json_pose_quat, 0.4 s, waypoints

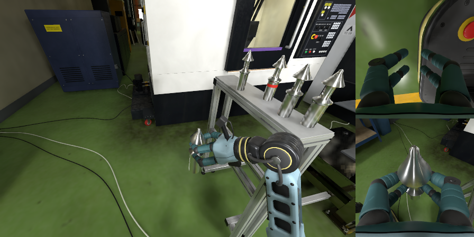R 464 -64 983, 56 67 -50, 77 -64 0, 15, tips 19 -15 129, 19 15 129, -19 24 129, -19 -23 129. L 85 236 294, 0 1 -100, 0 -100 -1, 22, tips 18 19 131, 19 -19 131, -19 -19 131, -19 19 131. Base. Head 0 34. Camera 139 0 1313, 83 0 -57, 0 -100 0
{"right": {"position": [0.464, -0.064, 0.983], "rotation": [0.211, -0.784, -0.368, -0.454], "gripper": 0.015, "thumb": [0.019, -0.015, 0.129], "index": [0.019, 0.015, 0.129], "middle": [-0.019, 0.024, 0.129], "ring": [-0.019, -0.023, 0.129]}, "left": {"position": [0.085, 0.236, 0.294], "rotation": [0.003, -1.000, 0.002, 0.000], "gripper": 0.022, "thumb": [0.018, 0.019, 0.131], "index": [0.019, -0.019, 0.131], "middle": [-0.019, -0.019, 0.131], "ring": [-0.019, 0.019, 0.131]}, "base": [0.000, 0.000, 0.000], "head": [-0.001, 0.600]}

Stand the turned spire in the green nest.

{"right": {"position": [0.465, -0.062, 0.984], "rotation": [0.212, -0.784, -0.368, -0.453], "gripper": 0.000, "thumb": [0.019, 0.004, 0.120], "index": [0.017, -0.016, 0.112], "middle": [-0.021, -0.013, 0.111], "ring": [-0.021, 0.011, 0.114]}, "left": {"index": [0.019, -0.020, 0.131], "middle": [-0.019, -0.018, 0.131]}, "base": [-0.007, -0.013, -0.001]}
